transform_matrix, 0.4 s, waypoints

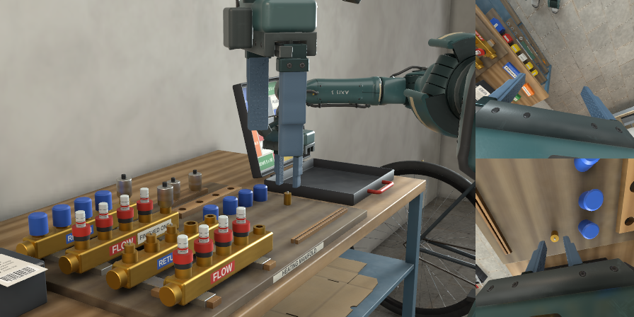R 253 -576 76, 0 0 -100, 71 -70 0, 34. L 504 230 362, 0 0 -100, 0 100 0, 110. Base. Camera 660 817 480, -20 -95 -24, -98 20 0
right matrix: 0.704 0.710 0.001 0.253 0.710 -0.704 -0.002 -0.576 -0.001 0.002 -1.000 0.076; gripper: 0.034
left matrix: -1.000 -0.002 0.001 0.504 -0.002 1.000 -0.001 0.230 -0.001 -0.001 -1.000 0.362; gripper: 0.110
base: 0.000 0.000 0.000

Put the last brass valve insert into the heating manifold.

right matrix: 0.704 0.710 0.001 0.254 0.710 -0.704 -0.001 -0.576 0.000 0.001 -1.000 0.048; gripper: 0.024
left matrix: -1.000 -0.002 0.001 0.504 -0.002 1.000 0.000 0.230 -0.001 0.000 -1.000 0.362
